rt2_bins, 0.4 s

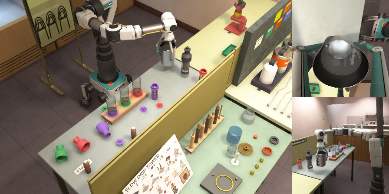R 606 82 142, 3 3 -100, -88 48 -1, 96, tips 0 -53 199, 47 28 200, -48 28 199. Base. Camera 1649 -1283 1546, -46 50 -73, 74 67 -1

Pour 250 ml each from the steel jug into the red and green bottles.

0 131 95 157 137 124 72 137 128 128 128 128 129 128 129 128 128 128 128 128
